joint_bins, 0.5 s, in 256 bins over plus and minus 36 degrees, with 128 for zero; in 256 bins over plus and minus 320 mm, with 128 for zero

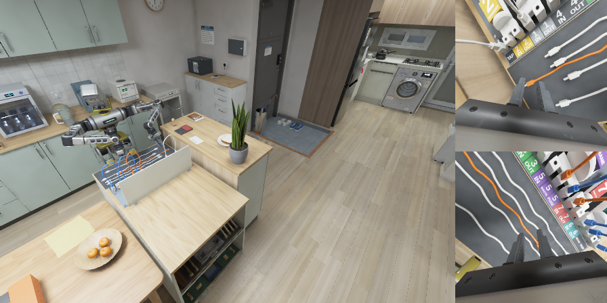R joints 103 30 -107 100 -92 72 5, 481 -99 97, 21 2 -98, 89 -42 18, 25. L joints 107 45 -115 108 -106 76 17, 494 229 97, 34 19 -92, -68 -62 -38, 25. Torso joints 352. Base. Camera 1972 -505 1151, -53 60 -60, 75 66 0

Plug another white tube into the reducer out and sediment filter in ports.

142 155 104 153 130 161 91 57 129 102 123 126 151 159 85 57 128 128 128 128
